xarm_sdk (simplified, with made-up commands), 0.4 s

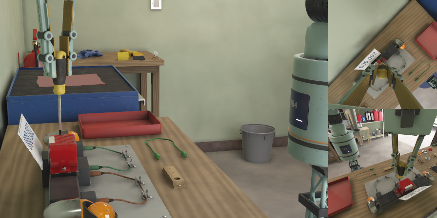R 908 287 271, 2 0 -100, -79 -61 -2, 32. Camera 909 1420 434, -21 -95 -23, -98 22 0
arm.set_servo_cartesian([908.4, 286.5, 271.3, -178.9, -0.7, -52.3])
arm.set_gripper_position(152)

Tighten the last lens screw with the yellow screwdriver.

arm.set_servo_cartesian([908.5, 282.1, 248.6, -179.7, -0.5, -23.3])
arm.set_gripper_position(0)
